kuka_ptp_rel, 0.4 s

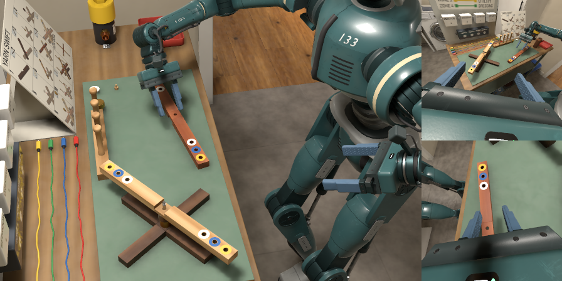R joints 47 53 -48 90 -78 81 -71, 464 -221 83, -7 62 -78, 99 11 0, 46. L joints -41 51 79 132 125 -74 142, 297 346 330, 64 -66 -39, -75 -66 -11, 110. Torso joints 438. Base. Camera 846 1062 1221, -26 -68 -69, -93 37 0

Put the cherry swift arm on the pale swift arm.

R: PTP_REL {A1 -4.71, A2 7.83, A3 1.88, A4 0.92, A5 1.64, A6 -2.24, A7 -3.39}
L: PTP_REL {A1 -0.01, A2 0.02, A3 -0.06, A4 -0.06, A5 -0.01, A6 0.01, A7 -0.04}
